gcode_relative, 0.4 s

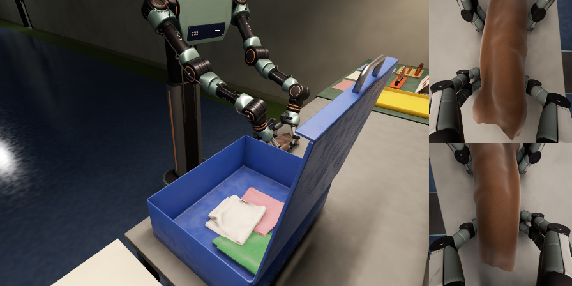R 616 -57 841, 7 39 -92, 100 -1 7, 69, tips 0 -45 145, 12 41 147, -12 40 147. L 616 47 841, 7 -39 -92, -100 -1 -7, 69, tips 0 45 146, 12 -42 147, -12 -40 147. Base. Camera 1163 -826 1458, -64 55 -54, 65 76 0

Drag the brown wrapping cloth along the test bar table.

T1 G91 G1 X-1.6 Y-0.4 Z0.8 A0.0 B-0.6 C0.0 S54.6
T1 M100 (thumb) 0.0 5.2 0.0
T1 M100 (index) 0.0 -5.7 0.0
T1 M100 (middle) 0.0 -5.5 0.0
T2 G91 G1 X-2.9 Y-0.1 Z0.0 A0.1 B-1.0 C0.0 S55.9
T2 M100 (thumb) 0.0 -6.1 0.0
T2 M100 (index) 0.0 5.7 0.0
T2 M100 (middle) 0.0 5.5 0.0
